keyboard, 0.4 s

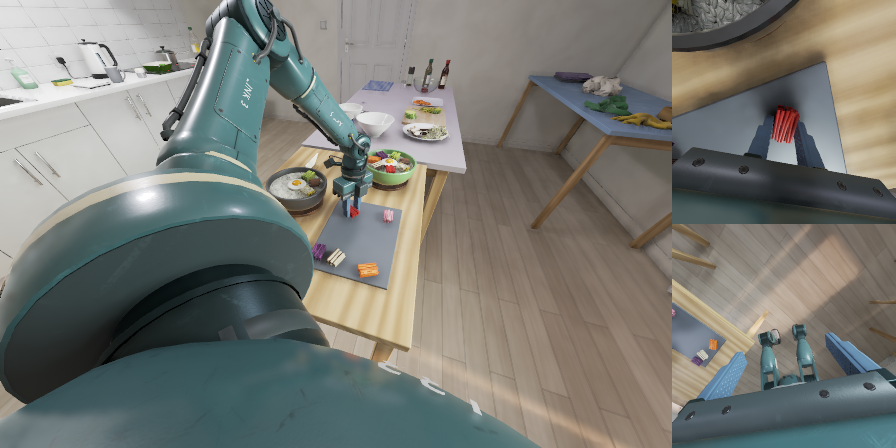R 349 113 86, 0 100 0, 60 0 -80, 110. L 48 441 536, 1 100 0, 78 -1 62, 30. Base. Head 53 43. Camera 463, 0 68 73, 100 0 0

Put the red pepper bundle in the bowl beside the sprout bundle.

L> r6 x3
